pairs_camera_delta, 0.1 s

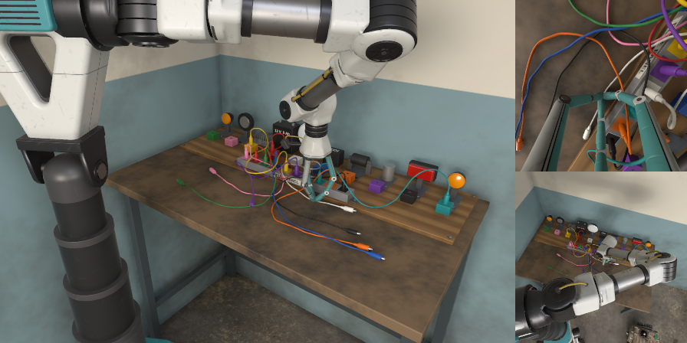R 161 77 1150, 3 87 49, 64 -39 67, 0, tips 0 1 199, 4 8 200, -8 5 198. Base. Camera 608, -1 -89 -46

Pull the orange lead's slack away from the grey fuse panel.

position x=-12 y=+13 z=-18 rotation rx=-0.7 ry=+2.1 rz=+1.4 grip=+1 thumb thumb_x=+0 thumb_y=+10 thumb_z=-4 index index_x=-12 index_y=-13 index_z=-6 middle middle_x=+9 middle_y=-5 middle_z=-4 | base forward=+0 left=+0 turn_left=+0.0
